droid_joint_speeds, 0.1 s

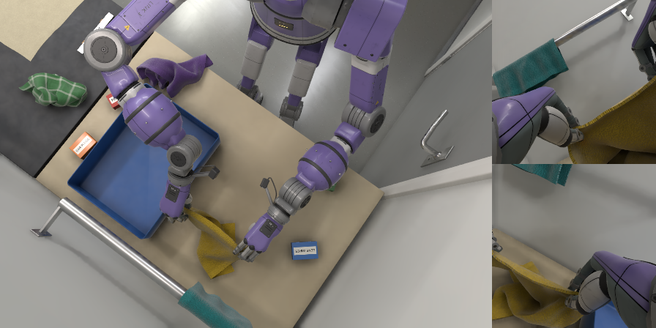R joints 100 33 -103 95 31 -57 100, 600 -73 119, 17 18 -97, 97 -17 14, 2, tips 16 39 124, 21 56 126, 4 55 125, -12 50 122. L joints 40 21 -26 87 10 -16 24, 643 106 118, 66 -28 -70, -69 14 -71, 0, tips 18 -40 125, 22 -53 126, 4 -48 124, -12 -47 122. Torso joints 481. Base. Camera 576 99 1302, -14 -5 -99, -36 93 0

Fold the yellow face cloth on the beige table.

[0.00, 0.00, 0.00, 0.00, 0.00, 0.00, 0.00, 1.00, 0.000, 0.000, 0.000, 0.000, 0.000, 0.000, 0.000, 0.000, 0.000, 0.000, 0.000, 0.000, 0.02, 0.04, -0.01, -0.02, 0.04, 0.02, 0.01, 0.99, 0.000, 0.000, 0.000, 0.000, 0.000, 0.000, 0.000, 0.000, 0.000, 0.000, 0.000, 0.000, 0.000, 0.000, 0.000, 0.00]
